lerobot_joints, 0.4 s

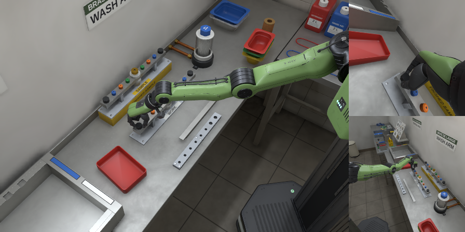R joints 57 8 29 -49 7, 752 -267 77, 0 0 -100, 97 -22 0, 12, tips 15 27 124, 15 65 125, 6 44 73, -10 40 65. Torso joints 776. Base. Camera 736 567 1183, -10 -61 -79, -99 14 1
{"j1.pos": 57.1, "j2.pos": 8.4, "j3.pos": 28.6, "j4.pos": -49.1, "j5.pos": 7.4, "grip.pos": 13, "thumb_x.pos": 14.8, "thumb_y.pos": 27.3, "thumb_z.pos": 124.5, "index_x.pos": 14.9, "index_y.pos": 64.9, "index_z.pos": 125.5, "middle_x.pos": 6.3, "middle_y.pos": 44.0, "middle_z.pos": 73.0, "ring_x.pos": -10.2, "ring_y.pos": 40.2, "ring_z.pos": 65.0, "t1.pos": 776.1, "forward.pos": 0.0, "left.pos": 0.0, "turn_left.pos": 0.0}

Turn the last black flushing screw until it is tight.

{"j1.pos": 56.4, "j2.pos": 8.7, "j3.pos": 29.8, "j4.pos": -49.7, "j5.pos": 14.0, "grip.pos": 0, "thumb_x.pos": 16.8, "thumb_y.pos": 47.7, "thumb_z.pos": 117.5, "index_x.pos": 18.0, "index_y.pos": 45.4, "index_z.pos": 118.4, "middle_x.pos": 6.3, "middle_y.pos": 44.0, "middle_z.pos": 68.9, "ring_x.pos": -10.2, "ring_y.pos": 40.2, "ring_z.pos": 60.9, "t1.pos": 776.1, "forward.pos": -0.2, "left.pos": 0.0, "turn_left.pos": 0.0}
